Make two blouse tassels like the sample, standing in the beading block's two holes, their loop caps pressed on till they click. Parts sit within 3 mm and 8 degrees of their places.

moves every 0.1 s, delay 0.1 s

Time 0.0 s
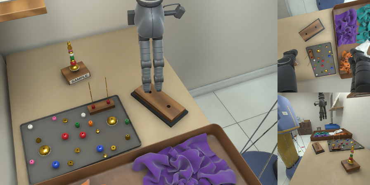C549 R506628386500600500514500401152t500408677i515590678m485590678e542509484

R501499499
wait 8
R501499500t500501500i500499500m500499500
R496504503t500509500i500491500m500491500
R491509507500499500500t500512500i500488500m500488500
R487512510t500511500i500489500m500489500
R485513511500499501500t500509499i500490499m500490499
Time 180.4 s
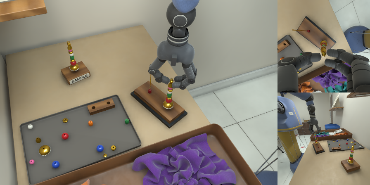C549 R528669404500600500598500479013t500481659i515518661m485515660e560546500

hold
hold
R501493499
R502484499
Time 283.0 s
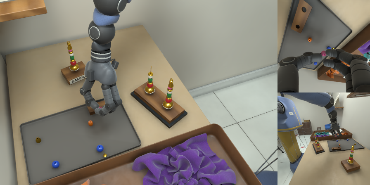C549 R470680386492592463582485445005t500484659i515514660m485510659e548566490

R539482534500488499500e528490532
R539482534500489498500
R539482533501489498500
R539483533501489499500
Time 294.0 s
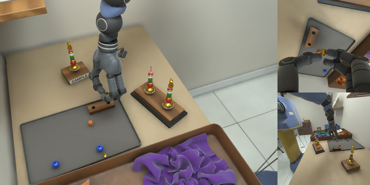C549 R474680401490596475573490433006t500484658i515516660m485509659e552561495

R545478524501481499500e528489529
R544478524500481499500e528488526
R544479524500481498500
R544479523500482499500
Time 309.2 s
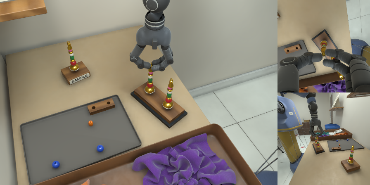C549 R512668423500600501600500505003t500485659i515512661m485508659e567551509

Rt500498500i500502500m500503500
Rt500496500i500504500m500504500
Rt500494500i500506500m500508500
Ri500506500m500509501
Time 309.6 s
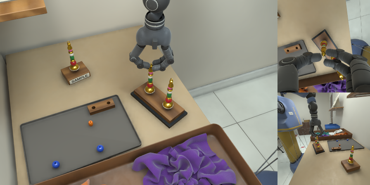C549 R512668423500600501600500505010t500482659i515516661m485512659e567551509

hold
Rm500505501
Ri500501499
hold
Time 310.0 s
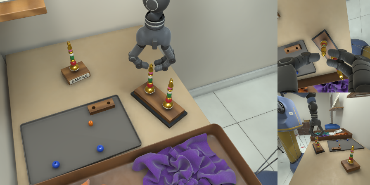C549 R512668423500600501600500505019t500478659i515520661m485520660e567551509

hold
R501497499
R501490499
R501483499500501500500
R502484499500507502500
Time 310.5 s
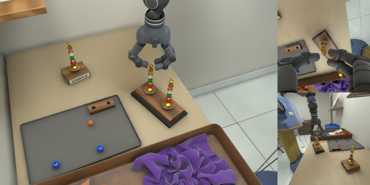C549 R512666423500600501600500505019t500478659i515520660m485520660e568550509

R502489499500513504500
R502492499500515504500
R501492499501516504500e503497502
R501492499501516504500e502489497
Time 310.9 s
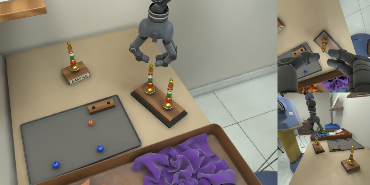C549 R512662423495600501599506485019t500478659i515520660m485520660e570549511

R501492499501516504500e503484497
R501493501501516504500e502489497
R500494503502516504500
R499496504502516504500
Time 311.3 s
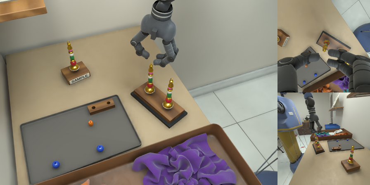C549 R512659424489599505591512461019t500478659i515520660m485520660e571543509

R499496504502516504500
R499497504503516504500
R499497503503516504500e494495492
R499497503503516503500e494487488
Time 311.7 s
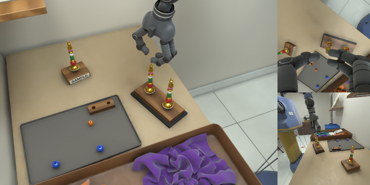C549 R510658426484598513576520438019t500478659i515520660m485520660e569541507

R499497504503516503500e494482485
R499497504503516503500e493486486
R499497504504516503500e491492487
R498497504504516503500e490489482
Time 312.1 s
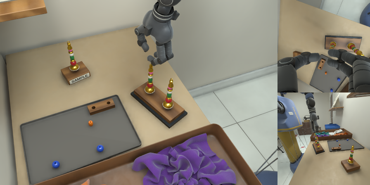C549 R509657429484596521557527422019t500478659i515520660m485520660e566534500

R499498504504515502500e492483481
R500497501502509501500e495488487
hold
hold
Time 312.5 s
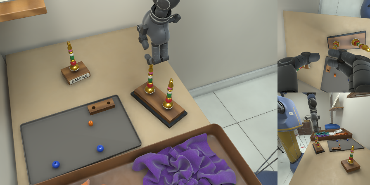C549 R508657430486595527545530416019t500478659i515520660m485520660e563528494

hold
Rt500505506i500492503m500492503
R501498499t500509506i500489499m500489499
Rt500511504i500485492m500485492
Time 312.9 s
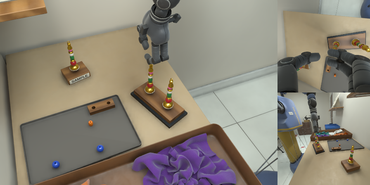C549 R508657430486595527545530416010t500482663i515515662m485515662e563528494

Rt500514500i500485491m500485491
Rt500516497i500486490m500486490
Rt500516497i500487490m500487490
Rt500513497i500487489m500487489
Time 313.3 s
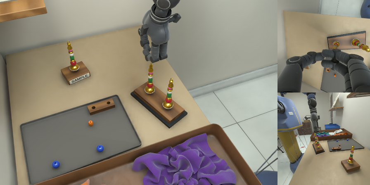C549 R508657430486595526545530416000t500492665i515503654m485503654e564528494

Rt500511497i500488489m500488489
Rt500507498i500489489m500489489
Ri500490488m500489488
Ri500490488m500490488
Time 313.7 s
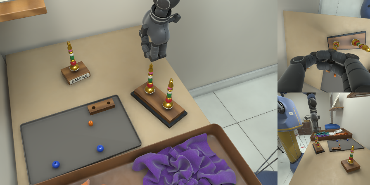C549 R508657430486595526545530416000t500500665i515490641m485490642e564528494

Ri500491488m500491488
Ri500491497m500491498
Rt500504497i500492487m500492487
Ri500493487m500492487
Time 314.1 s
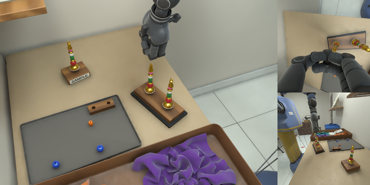C549 R508657430486595526545530416000t500500665i515482633m485482635e564528494

Rt500506496i500493487m500492487
Rt500504497i500496493m500495491
Rm500497495
hold
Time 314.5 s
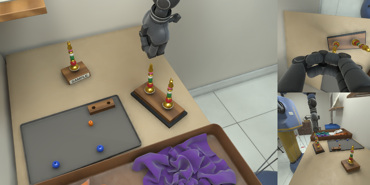C549 R508657430486595526545530416000t500504661i515476621m485476622e564528494

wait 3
R501508499
R501517499
R501524499
R501527499e491515497
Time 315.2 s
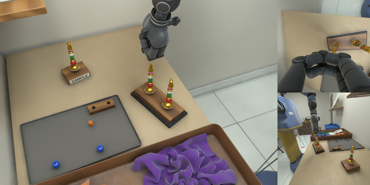C549 R508661430486595527545530416000t500504661i515476621m485476621e562531494

R501522499
R501513498
R502508499
R502506500
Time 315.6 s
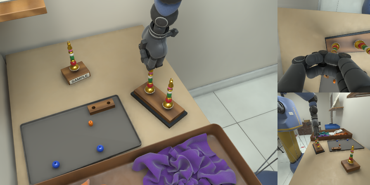C549 R508671430486595527545530416000t500504661i515476621m485476621e558536492

R501505500
R501505499
R501503499i500498497
Ri500498497m500498497
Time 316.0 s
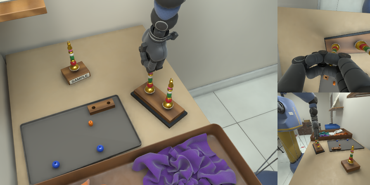C549 R508674430486595526545530416000t500504662i515476620m485476620e558537492

Rt500502499i500497496m500497496
Rt500503496i500497495m500497495
Ri500497495m500497495
Ri500497495
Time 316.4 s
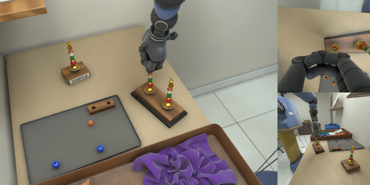C549 R508674430486596526545530416000t500503661i515475619m485474619e558538493

Rt500505495m500499495
R502503499
R502505499
R501506499t500503501i500502502m500501503
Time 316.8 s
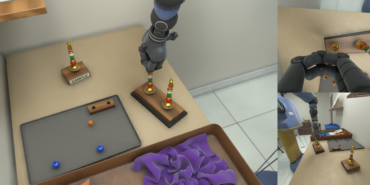C549 R508674430486595526545530416000t500504658i515474618m485474617e558538493

R501508500t500504501i500503504m500502505
R502509500t500506501i500505505m500503507
R502510500t500508499i500505505m500503507
R502511501t500508497i500504506m500502508
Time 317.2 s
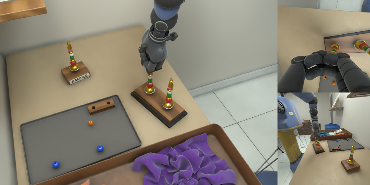C549 R508674430486596525545529416000t500505660i515475618m485475618e558538493

R502512502t500508494i500502506m500501507
Rt500498499i500497500m500498499
R502512502503501501500t500496499i500495500m500497498
R502508501t500494499i500493499m500496497
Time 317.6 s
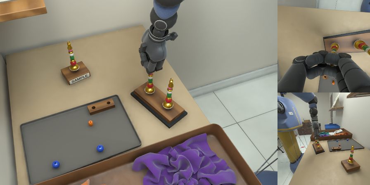C549 R508674430486596524545528415000t500506660i515476619m485476620e558539494

R502503501t500499498i500495501m500497500
R502496501t500504499i500497502m500499501
R503490500i500501503m500502503
R503484499e502490498
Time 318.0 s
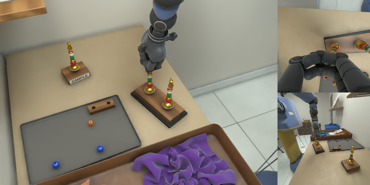C549 R508674430486596526544529415000t500501660i515471619m485472619e558538493

R502478498t500504500i500503499m500502500
R502472498t500505497
R502470499
R500472499
